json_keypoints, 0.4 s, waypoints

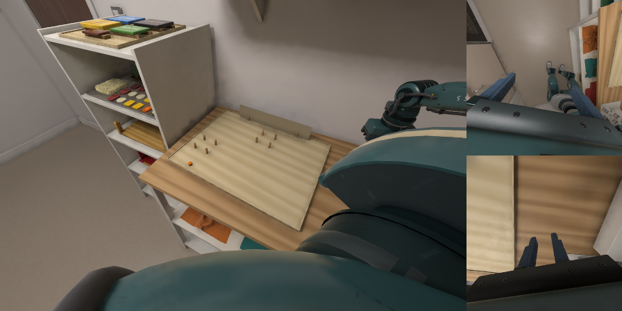R 187 -642 149, 0 0 -100, -70 -71 0, 28. L 328 295 493, 0 0 -100, 0 -100 0, 110. Base. Head -34 46. Camera 96 -46 565, 58 -39 -72, -56 -83 0
{"right": {"points": [186.3, -642.0, 268.7, 203.5, -625.2, 148.7, 169.8, -659.5, 148.7]}, "left": {"points": [328.1, 295.4, 613.1, 328.2, 230.5, 493.0, 328.1, 360.5, 493.2]}, "base": [0.0, 0.0, 0.000], "head": [-0.599, 0.797]}

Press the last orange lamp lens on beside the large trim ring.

{"right": {"points": [285.8, -530.6, 266.8, 303.6, -513.2, 147.0, 269.6, -547.2, 146.6]}, "left": {"points": [328.3, 295.6, 613.2, 328.3, 230.6, 493.2, 328.3, 360.6, 493.2]}}
